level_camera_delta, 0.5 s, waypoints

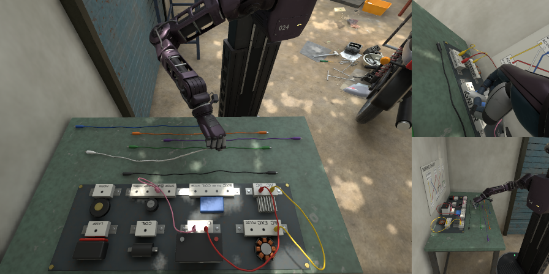R 31 544 322, 0 92 -40, 59 -32 -74, 1, tips 15 27 91, 16 44 93, 6 37 53, -8 34 48, -18 34 44. Base. Camera 636, 0 83 56, 100 0 0

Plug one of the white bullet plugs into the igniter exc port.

R525489435446447553499t503523485i506478480m500500499r500501499l500500500 B500500500
